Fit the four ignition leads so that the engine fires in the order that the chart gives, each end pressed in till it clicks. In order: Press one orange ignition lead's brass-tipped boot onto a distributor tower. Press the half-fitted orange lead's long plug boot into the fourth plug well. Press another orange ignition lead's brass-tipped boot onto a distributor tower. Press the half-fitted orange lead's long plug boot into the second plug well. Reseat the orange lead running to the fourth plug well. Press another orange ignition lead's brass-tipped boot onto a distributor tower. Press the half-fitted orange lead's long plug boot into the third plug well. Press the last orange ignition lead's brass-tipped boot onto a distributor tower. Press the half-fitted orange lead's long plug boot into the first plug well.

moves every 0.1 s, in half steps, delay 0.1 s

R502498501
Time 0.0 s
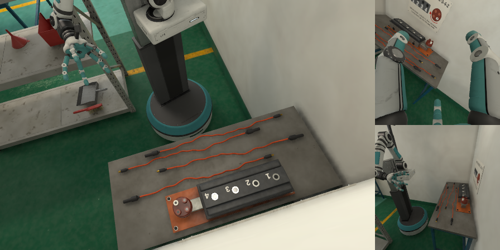C563 R386657391549529418416539463158t500410647i585472647m553573647r447573647l415472647e416563472

B504500500
B513500500
B526500500
B537500500
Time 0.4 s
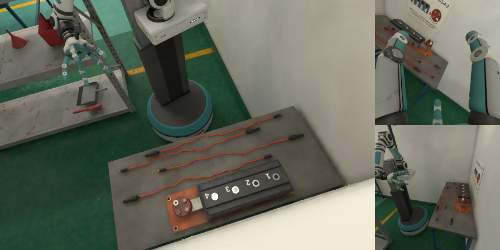C563 R387656388549529418416539463158t500410647i585472647m553573647r447573647l415472647e418563470

B544500500
B547500500
B546500500
B540500499
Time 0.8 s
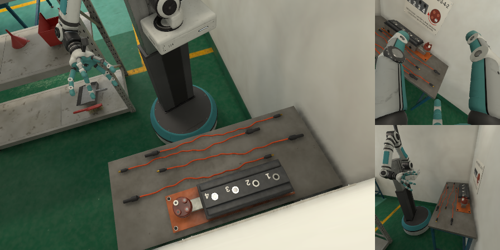C563 R399657368549529418416539463158t500410647i585472647m553573647r447573647l415472647e430563449

B531500499
B520500500
R498498506
hold
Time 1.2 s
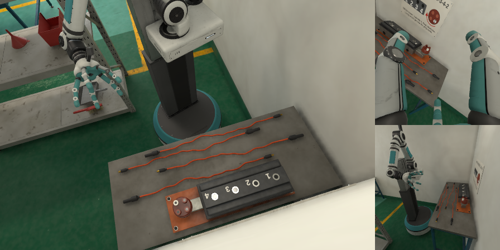C563 R404657359549529418416539463158t500410647i585472647m553573647r447573647l415472647e434563442

hold
hold
hold
hold
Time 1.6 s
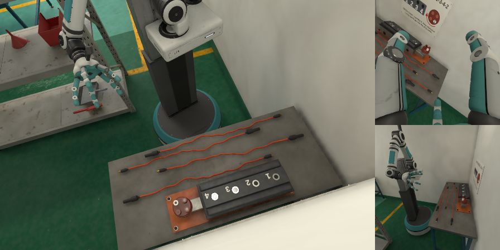C563 R403656361549529418416539463158t500410647i585472647m553573647r447573647l415472647e434563442

hold
hold
R522512487505492504500t500502500i498501500m499498500r501498500l502501500
R547528473512482508500t500505500i495502500m497496500r503496500l505502500
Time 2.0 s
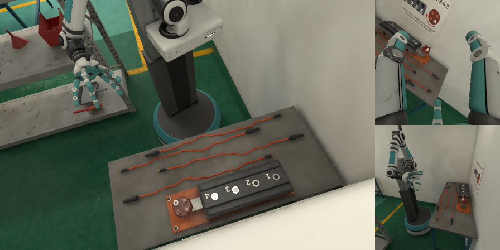C563 R405658359551531420416539462158t500411647i585472647m553572647r447572647l415472647e435563441

R566540464517472513500t500509500i492503500m495493500r505493500l508503500
R580546460519466515500t500510500i491503500m494492500r506492500l509503500
R590552458521462520500t500510500i490503500m494491500r506491500l510503500
R596556460520460524500t500507500i490503500m494491500r506491500l510503500
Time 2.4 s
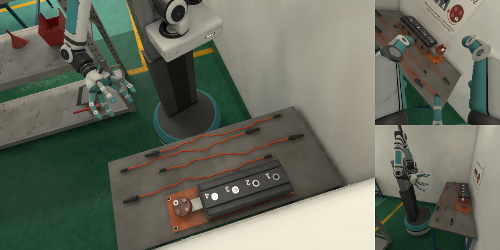C563 R420667352563545436422536449143t500421647i576476647m547564647r453564647l424476647e436564435

R599556465519458528500t500506500i490503500m494491500r506491500l510503500
R600556467517456530500t500505500i490503500m493491500r507491500l510503500
R600556467514454533500t500506500i490503500m493491500r507491500l510503500
R602556470511452536500t500507500i490503500m493491500r507491500l510503500
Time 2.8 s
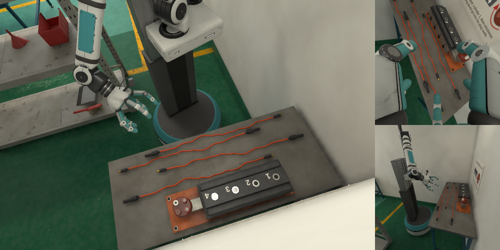C563 R442681345567566466435529429120t500429647i564479647m539554647r461554647l436479647e442566425

R604550468504450538500t500508500i489503500m493491500r507491500l511504500
R606548469500448539500t500508500i489504500m493491500r507491500l511504500
R608542468496448538500t500508500i489504500m493491500r507491500l511504500
R611536466490448537500t500509500i489504500m493490500r507490500l511503500
